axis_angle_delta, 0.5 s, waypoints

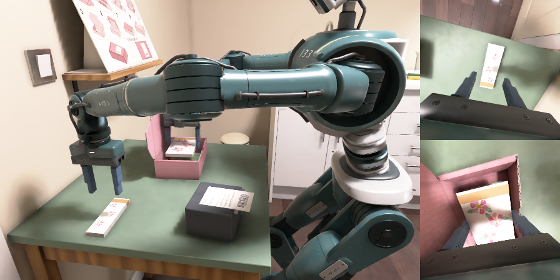R 487 -26 858, 1 0 -100, -99 -13 -1, 89. L 577 298 869, -1 1 -100, 100 8 -1, 58. Base. Camera 186 785 1217, 23 -90 -37, -97 -24 -2

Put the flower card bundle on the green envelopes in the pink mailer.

right position: 0.2 0.0 -4.8; rotation: 0.53 -0.85 0.07 0.2; gripper: 8.4
left position: 0.0 0.0 0.0
base: 0.0 0.0 0.0
